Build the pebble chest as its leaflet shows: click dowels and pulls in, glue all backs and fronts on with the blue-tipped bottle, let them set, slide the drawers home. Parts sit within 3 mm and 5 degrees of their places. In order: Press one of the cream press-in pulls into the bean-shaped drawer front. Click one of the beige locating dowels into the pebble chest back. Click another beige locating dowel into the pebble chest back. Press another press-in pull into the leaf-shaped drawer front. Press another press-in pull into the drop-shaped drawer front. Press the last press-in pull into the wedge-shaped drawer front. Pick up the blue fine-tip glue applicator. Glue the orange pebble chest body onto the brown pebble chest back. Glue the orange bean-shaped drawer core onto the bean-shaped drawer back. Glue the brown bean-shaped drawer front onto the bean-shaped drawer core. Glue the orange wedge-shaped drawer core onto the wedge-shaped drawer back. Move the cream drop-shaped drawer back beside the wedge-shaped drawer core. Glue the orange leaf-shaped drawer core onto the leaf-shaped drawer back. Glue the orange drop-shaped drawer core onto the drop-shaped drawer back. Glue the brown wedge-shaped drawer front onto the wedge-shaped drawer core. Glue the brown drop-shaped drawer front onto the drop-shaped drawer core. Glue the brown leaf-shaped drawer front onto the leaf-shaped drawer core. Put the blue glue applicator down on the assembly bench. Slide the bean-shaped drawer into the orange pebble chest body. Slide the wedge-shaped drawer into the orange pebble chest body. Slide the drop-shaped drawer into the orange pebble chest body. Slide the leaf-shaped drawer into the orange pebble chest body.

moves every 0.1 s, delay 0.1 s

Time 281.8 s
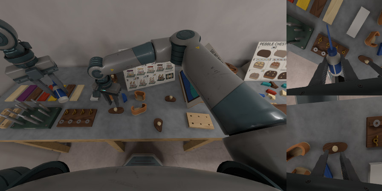C552 R450629331500600500402500520036e534546339 L394597327501600500580499560037e334546269 E500552

R500499498
hold
hold
hold
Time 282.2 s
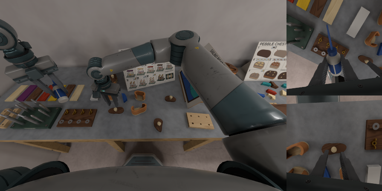C552 R450629331500600500402500519036e534546339 L394596327501600500580499560037e334546269 E500552

hold
R502499499 L502498499
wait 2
R502510499
R502521499
R502531499
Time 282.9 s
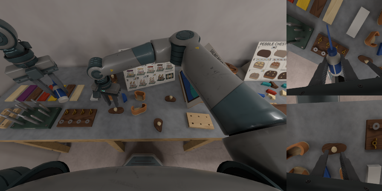C552 R450630331500600500402500519036e534546339 L394596327501600500580499560037e334546269 E500552

R501534499500500500500
R501530499
R501524499
R501514499
